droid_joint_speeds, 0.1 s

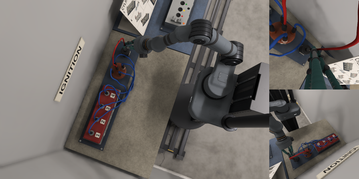R joints 92 -102 41 107 -128 15 41, 612 -104 1026, 66 -6 -75, 75 -2 66, 13. Torso joints 852. Base. Camera 385 347 2286, 7 -16 -98, -95 -32 -2

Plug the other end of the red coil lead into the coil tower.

[-0.47, 0.43, -0.16, 0.38, -0.64, 0.18, 0.60, 1.00, 0.000, 0.000, 0.000, 0.00]
